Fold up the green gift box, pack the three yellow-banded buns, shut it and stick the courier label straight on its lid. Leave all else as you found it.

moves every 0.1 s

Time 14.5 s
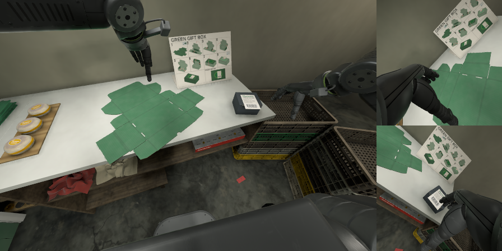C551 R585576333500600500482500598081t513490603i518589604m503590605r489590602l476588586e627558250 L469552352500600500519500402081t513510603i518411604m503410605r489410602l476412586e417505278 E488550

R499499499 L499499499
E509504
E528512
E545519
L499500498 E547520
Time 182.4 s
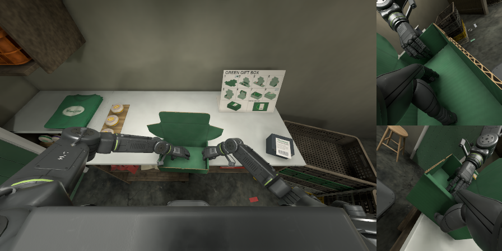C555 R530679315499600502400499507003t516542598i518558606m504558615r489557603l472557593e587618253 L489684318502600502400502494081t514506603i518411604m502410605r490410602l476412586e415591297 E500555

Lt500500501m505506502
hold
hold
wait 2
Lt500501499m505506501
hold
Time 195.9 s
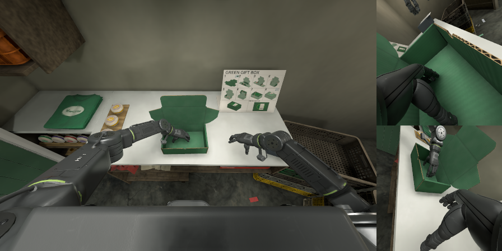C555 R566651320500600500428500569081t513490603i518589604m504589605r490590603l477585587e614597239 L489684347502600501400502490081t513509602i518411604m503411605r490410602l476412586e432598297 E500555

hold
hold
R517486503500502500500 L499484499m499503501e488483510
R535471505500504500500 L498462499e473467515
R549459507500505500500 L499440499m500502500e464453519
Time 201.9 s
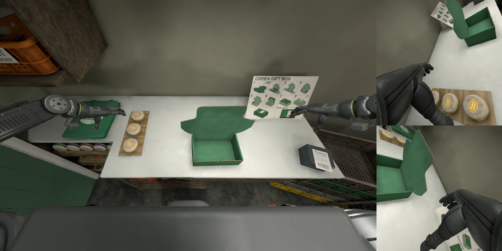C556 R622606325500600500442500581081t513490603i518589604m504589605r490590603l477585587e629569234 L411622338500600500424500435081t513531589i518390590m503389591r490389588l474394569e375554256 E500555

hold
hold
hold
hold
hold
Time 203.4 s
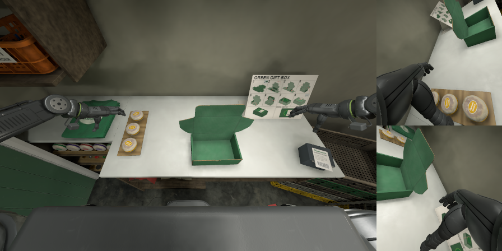C555 R621607326500600500441500581081t513490603i518589604m504589605r490590603l477585587e627568235 L410621338500600500424500435081t513531589i518390590m503389591r490389588l474394569e373554257 E500555

R500526499e500524501 L500526499e500525501
R500531499e500528501 L500531499e501528502
R500532499e500529501 L500532499e500529502
R500531499e500529500 L500531499e500530501
R499529499e500529501 L499529499e500530501
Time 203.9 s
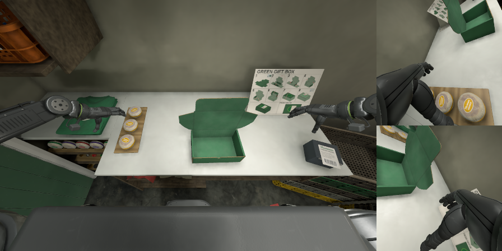C555 R621608326500600500442500581081t513490603i518589604m504589605r490590603l477585587e627568235 L410623338500600500424500435081t513531589i518390590m503389591r490389588l474394569e373554257 E500555

R499528499e500528501 L499528499e500529500
R499528498e500528500 L499528499e500528501
R500528498e500528500 L500529499e500529501
R500528499e500528500 L500528499e500529501
R500527499e500527501 L500527499e500529500
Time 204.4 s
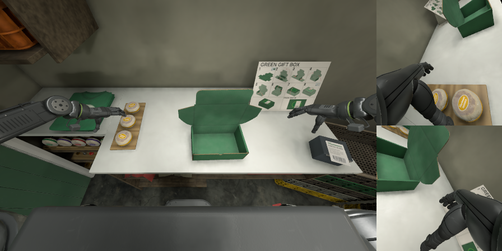C555 R621608326500600500442500581081t513490603i518589604m504589605r490590603l477585587e627568235 L410623338500600500424500435081t513531589i518390590m503389591r490389588l474394569e373554257 E500555

R500526499e500526501 L500526499e500527500
R500525499e500525500 L500525498e500526500
R500524499e500525500 L500524499e500525501
R500525499e500525500 L500525499e500526501
R500524498e500525500 L500524499e500526501
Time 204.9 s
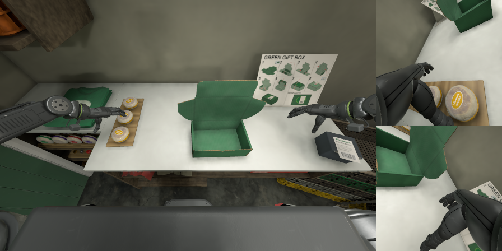C555 R621608326500600500442500581081t513490603i518589604m504589605r490590603l477585587e627570235 L410623338500600500424500435081t513531589i518390590m503389591r490389588l474394569e373555257 E500555

R499521498e501523500 L500521499e500525500
R499514499e501519501 L500515499e500520499
hold
R500502499
hold
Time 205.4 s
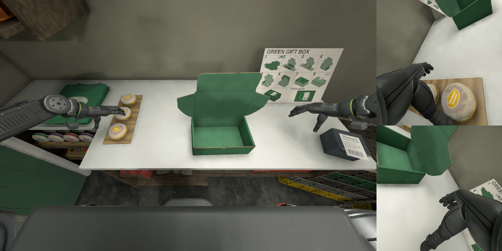C555 R621606326500600500441500581081t513490603i518589604m504589605r490590603l477585587e627569235 L410621338500600500424500435081t513531589i518390590m503389591r490389588l474394569e373554257 E500555

hold
hold
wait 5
L500517499t500496505i500505504m500505504r500505504l501504505
L501534499r500506504
L501542499t500496504i500505504m500505504r500506504l501504505
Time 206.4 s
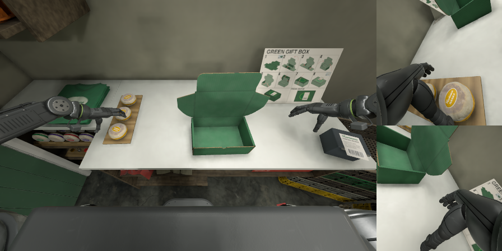C555 R621606326500600500441500581081t513490603i518589604m504589605r490590603l477585587e627569236 L410625338500600500424500435081t513528592i518393593m503393594r490393591l475397573e373556258 E500555

L500540499i500505504m500505504r500505503l501504504
L500535499t500498501
L500530498t500498501
L500521498t500497502r500500501
Lt500495503i500504502m500503501
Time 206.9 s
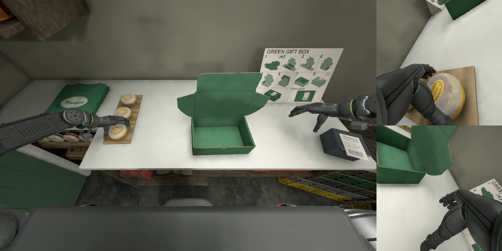C555 R621606326500600500441500581081t513490603i518589604m504589605r490590603l477585587e627569235 L410639338500600500424500435081t513525595i518398596m503398598r490397594l476401577e375560262 E500555

Lt499500500i500500499m500500499
Lt499500500i500499500m500499500
Li500498499
hold
Lt501498501i500503502m500503502r500504502l500501502
Lt501492505i500509506m500509506r500509506l500506506
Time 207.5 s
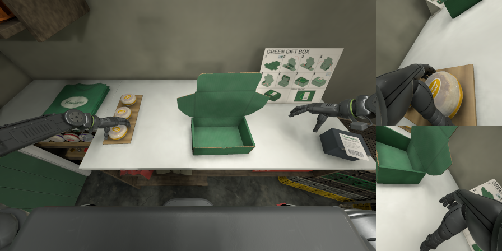C555 R621606326500600500441500581081t513490603i518589604m504589605r490590603l477585587e627569235 L410640338500600500424500435081t512523596i518399597m503398598r490398595l476401577e375560262 E500555

Lt501489507i500512507m500513507r500512507l501510508
Li500511506m500512505r500511505l501510507
Lt500493503i500506503m500506502r500506503l500504503
Lt500494502i500501500m500500499r500505501l500504503
Lt500491503i500503501m500501500r500504500l500504502
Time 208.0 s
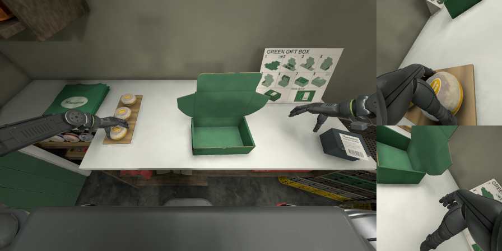C555 R621606326500600500441500581081t513490603i518589604m504589605r490590603l477585587e627569235 L410640338500600500424500435081t513512603i518410604m503411605r490411602l476411585e375560262 E500555

Lm500501500
Lm500501501
Lt500495501i500504501m500502501r500503500l500502501
Lt500497501i500503501
Lm500502500r500504500l500502501
Lm500502500
Lt500499500m500501500l500501501
L500498499
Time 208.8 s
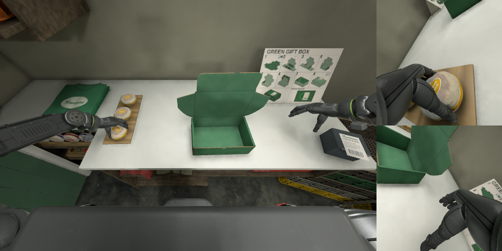C555 R621606326500600500441500581081t513490603i518589604m504589605r490590603l477585587e627569235 L410640338500600500424500435078t513505605i518413605m503414605r490418602l476418589e375560262 E500555

L500486499
L500471499
L503454499
L509443497500501500500
L526447493500504500500
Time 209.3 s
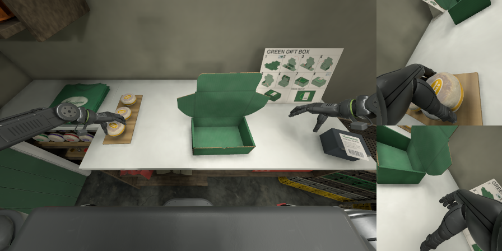C555 R621606326500600500441500581081t513490603i518589604m504589605r490590603l477585587e627569235 L411631338500600500424500435079t513505605i518414605m503414605r490418602l477418589e374557259 E500555

L545458488500506500500t500499500
L560472485500508500500e501494507
L568480484501509500500r500501500e504495515
L572486483501510500500l500501500e507496523
L573489482501510500500
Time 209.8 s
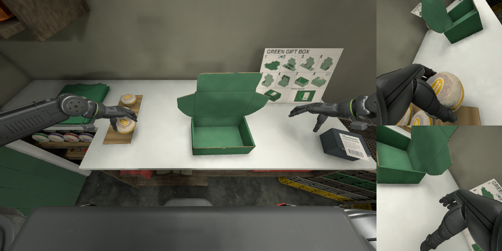C555 R621606326500600500441500581081t513490603i518589604m504589605r490590603l477585587e627569235 L433616333499600501418500443079t513505604i518414605m503414605r490419602l477419589e374554261 E500555

L573492482501511500500
L573493483501511500500
L574494483501511500500
L574494483501510499500
L574495484501510499500e531501550
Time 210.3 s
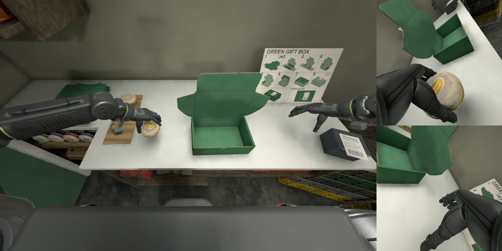C555 R621606326500600500441500581081t513490603i518589604m504589605r490590603l477585587e627569235 L459614327498600502411500454079t513505604i518414605m503414605r490419602l477420589e381555276 E500555

L574496485501511499500
L574497486502511500500
L574498488502511500500
L575498491502511500500
L575499496501512500500e561504547
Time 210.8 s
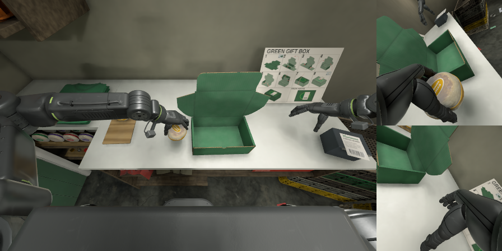C555 R621606326500600500441500581081t513490603i518589604m504589605r490590603l477585587e627569235 L491613321498600504405500469079t513505604i518414605m503414605r490419602l477420589e398556296 E500555

L574499502501512499500e565503542
L574499508501512499500m500501500e569501537
L573500513502511499500
L572500517502511500500
L571501521502511500500r500501500
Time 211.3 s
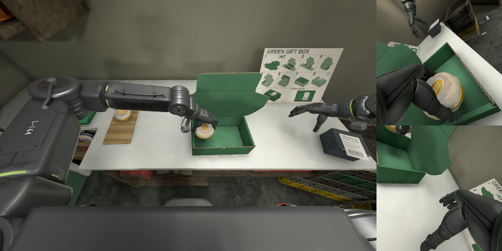C556 R621607326500600500442500581081t513490603i518589604m504589605r490590603l477585587e627569235 L517613323499600505401500483078t513505604i518414605m503415605r490419602l477420589e425557310 E500555

L567501521502511499500
L549500516502508499500
L528499509
L510499504501502499500
hold
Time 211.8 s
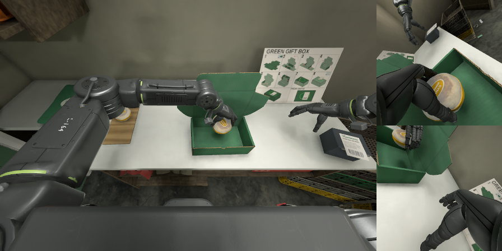C556 R620607326500600500442500581081t513490603i518589604m504589605r490590603l477585587e626569235 L538614329499600506400499495078t513505604i518414605m503415605r490419602l477419589e443559313 E500555

hold
hold
L499517505
L498535510e508519498
L498550510e509527496
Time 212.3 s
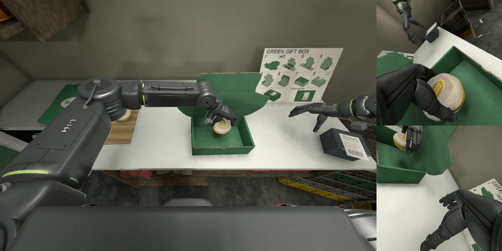C555 R621607326500600500441500581081t513490603i518589604m504589605r490590603l477585587e626569235 L539618331500600507400500495078t513505604i518414605m503415605r490419602l477420589e444562313 E500555

L497555506e510530495
L498551502e509529494
L499544500e509525494
L499533502
L498524505
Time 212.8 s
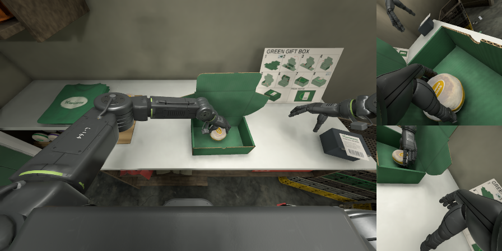C556 R621606326500600500442500581081t513490603i518589604m504589605r490590603l477585587e627569235 L538637333499600506400500495078t513505604i518414605m503415605r490419602l477420589e447572311 E500555

L499514505
hold
L499502500
hold
hold
hold
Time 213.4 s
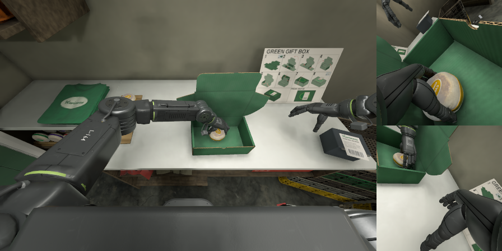C556 R621607326500600500441500581081t513490603i518589604m504589605r490590603l477585587e627569235 L538641335500600507400500495078t513505604i518414605m503415605r490419602l477420589e448574310 E500555

hold
L498499500
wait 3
Ll501501501
Lt499502499i500498499m500497499r500497500l500498499
Lt499508497i500494497m500493497r500490499l500491495
Lt500511496i500491496m500490497r500486497l500489493
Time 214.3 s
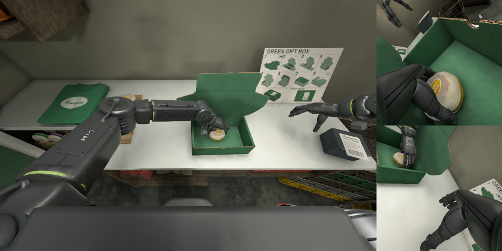C556 R621606326500600500441500581081t513490603i518589604m504589605r490590603l477585587e627569235 L538641335500600507400500495081t513508603i518412604m503412604r490415602l477418589e448574310 E500555

Lt500509496m500492497r500488497
Li500496498
hold
hold
hold
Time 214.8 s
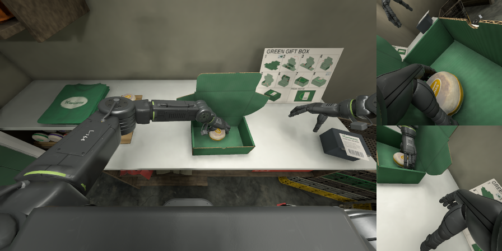C556 R621606326500600500441500581081t513490603i518589604m504589605r490590603l477585587e627569235 L538641335500600507400500495081t513516600i518405601m503404601r490403599l477410584e448574310 E500555

hold
L499497499
L499486499
L499471498
L499453498
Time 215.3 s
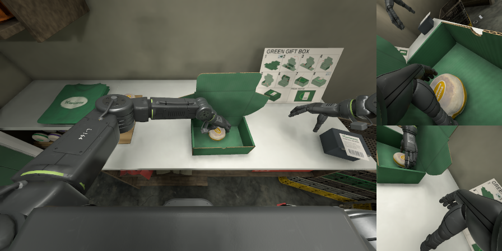C556 R621607326500600500441500581081t513490603i518589604m504589605r490590603l477585587e627569235 L538636335500600507400500495081t513517600i518405601m503404601r490403599l477410584e447573311 E500555

L498442495500499500500e489467507
L490443489500495500500e481465506
L481452482500490500500e474466504
L471467477499484499500
L463480475499479499500
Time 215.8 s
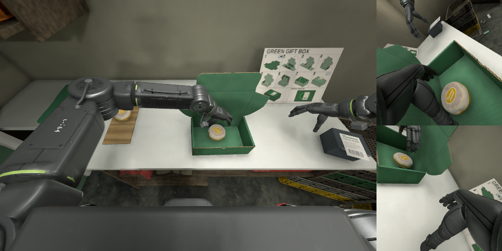C556 R620606326500600500441500581081t513490603i518589604m504589605r490590603l477585587e626569235 L532617330499600507401500484081t513517600i518405601m503404601r490403599l477409584e439560313 E500555

L458489475499476499500
L456493476499475499500l499497498
L456495478499475499500
L456497480499474499500l499497498
L455498482499474499500l500499499
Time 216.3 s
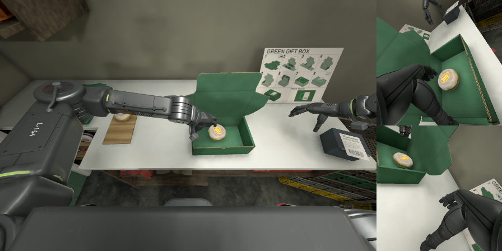C556 R621606326500600500441500581081t513490603i518589604m504589605r490590603l477585587e627569235 L517614323499600506411502455081t513517600i518405601m503404601r490403599l476407582e422560309 E500555

L455498484499474499500
L454499488499474499500
L454499491499474499500e469503483
L454500496499474500500
L455500501499475500500
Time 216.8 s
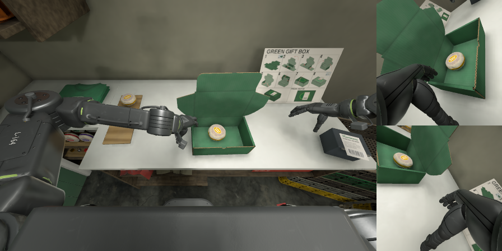C555 R621606326500600500441500581081t513490603i518589604m504589605r490590603l477585587e627569235 L498614319499600505434502424081t513517600i518405601m503404601r490403599l476406582e409562303 E500555

L456501505499475500500
L458501508499474500500e477497485
L460502511499474500500e482488489
L461502513499474500500e485484491
L462501515500474499500e489478493
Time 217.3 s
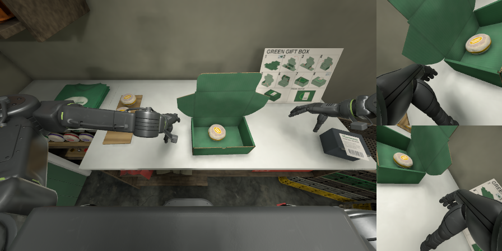C555 R621606326500600500441500581081t513490603i518589604m504589605r490590603l477585587e627569235 L482614323498600502464502407081t513517600i518405601m503404601r490403599l476406582e400560297 E500555

L463501516500475499500e490475494
L463501518500475499500e492475495
L462502520499475500500e494475497
L461502521499474500500e497473497
L461502523499474500500e499475498
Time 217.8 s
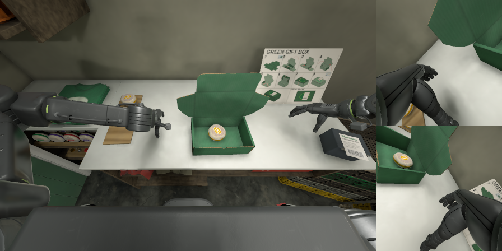C555 R621607326500600500441500581081t513490603i518589604m504589605r490590603l477585587e627569235 L470616330499600501495501400081t513517600i518405601m503404601r490403599l476406582e396551295 E500555

L459502525500474500500e496481496
L457502527500474500500
L453503530500475499500
L448505532500475499500
L444505535500477499500
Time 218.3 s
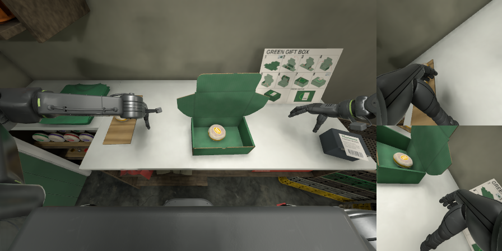C555 R621607326500600500441500581081t513490603i518589604m504589605r490590603l477585587e627569235 L451617343500600500532500405081t513517600i518405601m503404601r490403599l476406582e393547292 E500555

L440506536500480500500e488502488
L438506536500486500500e488501487
L436507536501491500500e488504486
L435508535501495500500e489509488
L435510534e491510489
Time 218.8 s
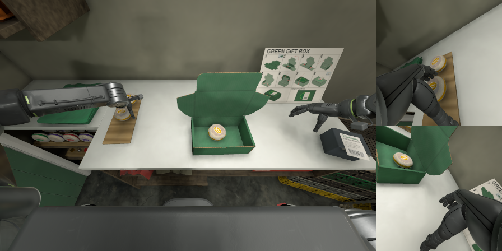C556 R621606326500600500441500581081t513490603i518589604m504589605r490590603l477585587e627569235 L427620358501600499548499412081t513517600i518405601m503404601r490403599l476406582e388548287 E500555

L435512533e494508493
L438513531501500501500
L454509522
L473505512
hold
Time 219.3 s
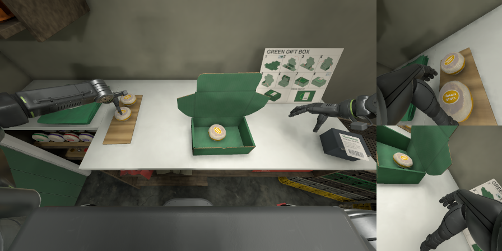C556 R621606326500600500442500581081t513490603i518589604m504589605r490590603l477585587e627569235 L408624368500600499548499412081t513517600i518405601m503404601r490403599l476406582e387551285 E500555

L497500501
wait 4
L500500499
hold
hold
L502515499t500505497i500494496m500494496r500494496l500495495
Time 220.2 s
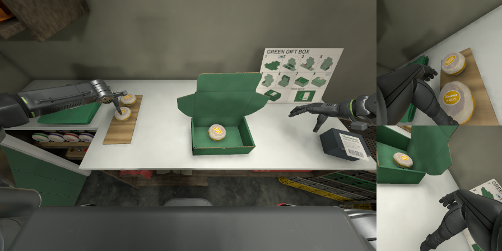C556 R621606326500600500441500581081t513490603i518589604m504589605r490590603l477585587e627569235 L408624368500600500548500412081t513517600i518405601m503404601r490403599l476406581e387551285 E500555

L503529499t499507497l500494495
L503535499t498505497
L502533499t500502498
L500528499t501501499
L500525499e508510508
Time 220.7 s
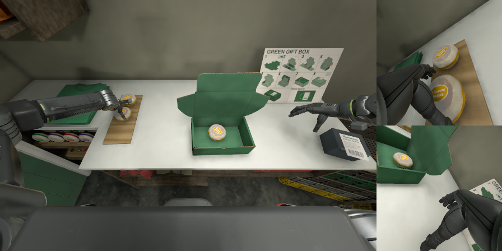C556 R621606326500600500442500581081t513490603i518589604m504589605r490590603l477585587e627569235 L409637368500600500548500412081t513523596i518399597m503398597r490397595l476401576e389557288 E500555

L500517499
hold
hold
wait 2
Lt500498502i500503502m500502502r500504502l500503503
Lt500491505i500509505m500508505r500509506l500508507
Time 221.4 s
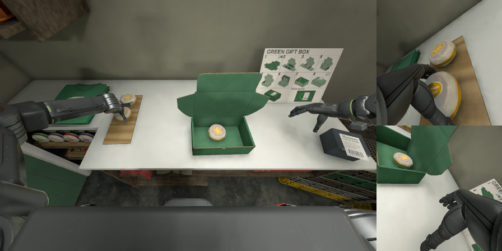C556 R621607326500600500441500581081t513490603i518589604m504589605r490590603l477585587e627569235 L409640368500600500548500412081t513523596i518399597m503398598r490398595l476401577e391558289 E500555

Lt500488506i500512507m500512507r500512507l500511509
Lt500489506i500510506m500512506r500510505l500509507
Li500504503m500505503
Lt500496502i500503502m500503501
L499500499t500495502m500501500r500505500l501503502
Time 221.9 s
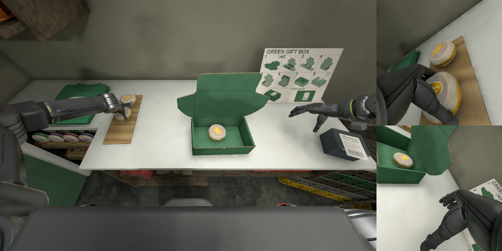C555 R621607326500600500441500581081t513490603i518589604m504589605r490590603l477585587e627569235 L409640369500600500548500412081t513511603i518410604m503411605r490411602l476413586e391558289 E500555

Lt500493502i500504501
hold
Lt500493502i500504502m500503501r500502500l500502501
Li500504501m500504500r500505500l500504502
Lt500497501
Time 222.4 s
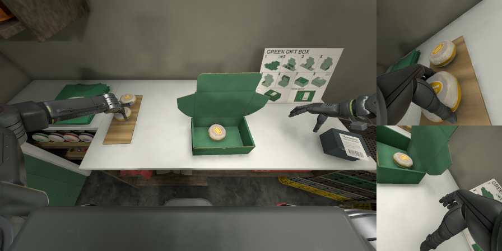C555 R621607326500600500441500581081t513490603i518589604m504589605r490590603l477585587e627569235 L409640369500600500548500412080t513505605i518414605m503413606r490416602l477416588e391558289 E500555

Li500502501
Lt500499500
L500498499
L500487499t500499500
L500473499i500501500
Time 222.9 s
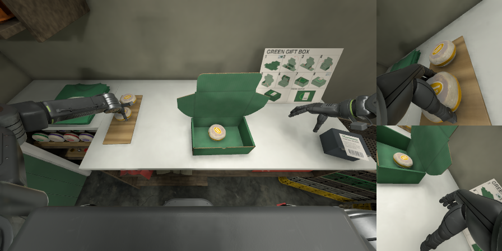C556 R621607326500600500441500581081t513490603i518589604m504589605r490590603l477585587e627569235 L409640368500600500548500412078t513505605i518415606m503415605r490419602l477419589e391558289 E500555

L501455498t500499500
L505444494500501500500
Re500500501 L519447483500504500500e488477485
L535459471500507500500e490481487
L547472462499510500500e492487489
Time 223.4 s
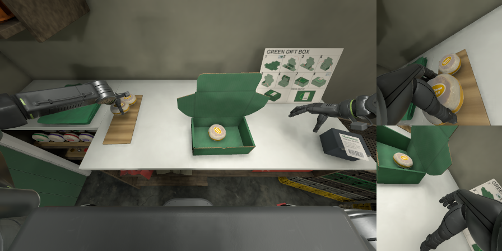C556 R621607326500600500441500581081t513490603i518589604m504589605r490590603l477585587e627569235 L412623366500600500546500411077t513506604i518418606m503415605r490420602l477419589e386550284 E500555

L554481458499511500500e495492493
L557487457499512499500e498494497
L559490456500512499500e503495503
L560492457500512499500
L561493457499512499500
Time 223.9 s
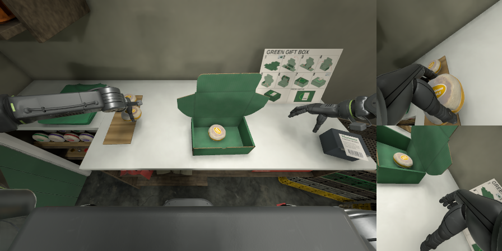C555 R621607326500600500441500581081t513490603i518589604m504589605r490590603l477585587e627569235 L436616348500600501531501405077t513506604i518418606m503415605r490420602l477419589e385548282 E500555

L562494459499512500500
L562495460499512500500e522496526
L564495461499512500500e530486533
L565496462499513499500e542474538
L565496465500513499500e551466540
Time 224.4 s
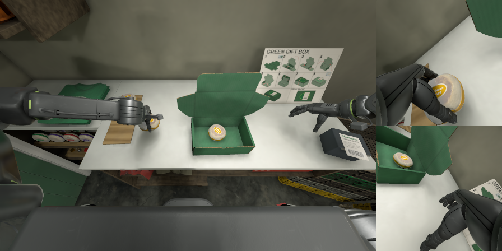C555 R621607326500600500441500581081t513490603i518589604m504589605r490590603l477585587e627569235 L461614333500600500515500401076t513506604i518418606m503415605r490420602l477419589e394544293 E500555

L565497468500513500500e561463540
L566498472499512500500e571465538
L567498475499512500500e575469533
L569499480499512500500e580471526
L570499485500512500500e578480520
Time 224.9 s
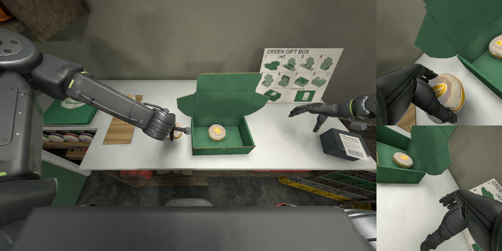C556 R621607326500600500441500581081t513490603i518589604m504589605r490590603l477585587e627569235 L487613322500600500498500400076t513506604i518418607m503415605r490420602l477419589e421531307 E500555

L571500488500512500500e572490515
L572499490500512499500e565501511
L572500492500512499500e562505507
L572499494500512499500e559511504
L573499495500512499500e550524505
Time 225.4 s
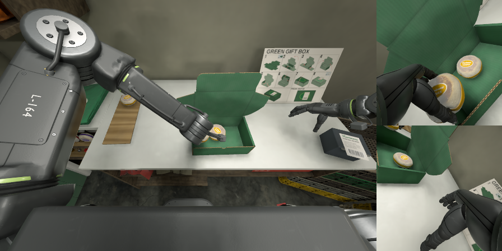C556 R621606326500600500442500581081t513490603i518589604m504589605r490590603l477585587e627569235 L512613319499600500484500401076t513506604i518418607m503415605r490420602l477419589e448529311 E500555

L573499497500512499500e544539505
L573500499500512499500e540552504
L572500502500512499500e537559501
Re500500501 L572500505500511498500e540560495
L567500507501510498500e542556490
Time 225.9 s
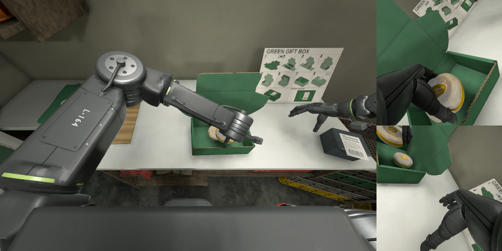C556 R620606326500600500442500581081t513490603i518589604m504589605r490590603l477585587e626569235 L545613318499600499466499406076t513506604i518419607m503415605r490420602l477419590e465547311 E500555

L548501506501507499500e531540490
L526501504501504499500
hold
hold
hold
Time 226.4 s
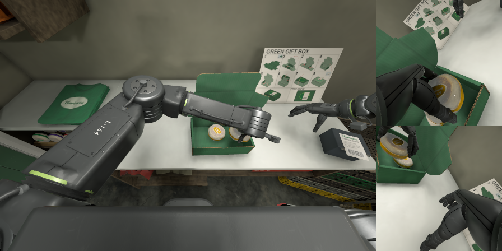C555 R620607326500600500442500581081t513490603i518589604m504589605r490590603l477585587e626569235 L557614320500600500461500408076t513506604i518419607m503415605r490420602l477419590e473557309 E500555

hold
L499499499
hold
L498499499
hold
